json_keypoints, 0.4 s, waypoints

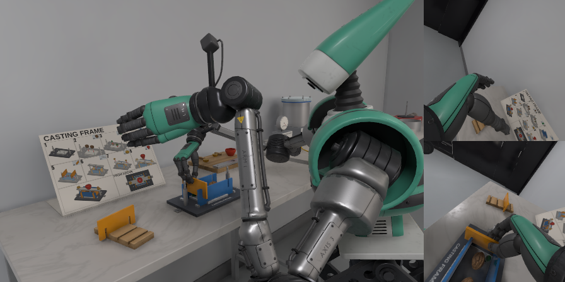R 536 -146 93, -21 16 -96, 47 88 5, 1, tips 15 37 125, 23 54 125, 5 53 126, -10 43 56, -22 41 51. L 465 253 373, 68 -70 -23, -69 -71 14, 96, tips 15 12 123, 21 -106 124, 4 -106 125, -13 -107 122, -28 -104 102. Base. Camera 156 823 455, 29 -93 -21, -96 -29 -4
{"right": {"points": [561.3, -166.0, 209.1, 531.3, -155.8, 92.9, 541.1, -137.2, 93.9], "thumb": [14.7, 37.0, 124.5], "index": [23.0, 53.5, 125.3], "middle": [5.4, 52.6, 125.5], "ring": [-9.9, 42.9, 55.6], "little": [-21.7, 41.3, 50.8]}, "left": {"points": [383.9, 336.5, 400.2, 425.5, 211.4, 380.8, 505.2, 294.1, 364.9], "thumb": [15.0, 12.0, 123.1], "index": [21.1, -105.6, 124.2], "middle": [4.0, -106.2, 125.3], "ring": [-12.6, -106.9, 121.5], "little": [-28.1, -104.4, 102.2]}, "base": [0.0, 0.0, 0.000]}

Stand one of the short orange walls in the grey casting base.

{"right": {"points": [561.3, -166.8, 199.0, 531.5, -156.1, 82.8, 540.8, -138.5, 83.8], "thumb": [15.0, 52.5, 119.3], "index": [21.6, 46.1, 122.4], "middle": [5.2, 44.6, 121.5], "ring": [-10.0, 43.1, 55.3], "little": [-21.4, 41.3, 50.9]}, "left": {"points": [383.8, 336.3, 400.2, 425.5, 211.2, 380.7, 505.2, 294.0, 364.9]}, "base": [0.0, 0.1, 0.000]}
